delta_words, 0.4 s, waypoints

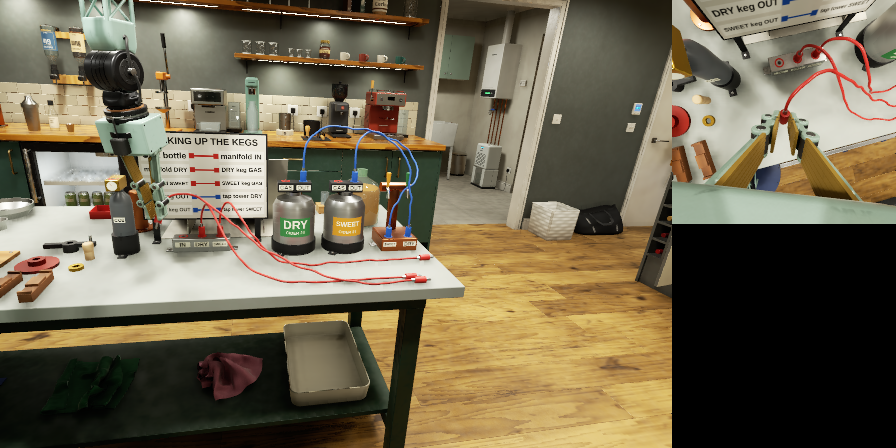R -453 317 960, 7 98 20, 98 -4 -18, 17. Camera 497, 2 33 94, 100 -5 0

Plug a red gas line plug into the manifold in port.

R right 10 down 29 away 101 tipaway 24 ccw 18 tipright 1 close 17
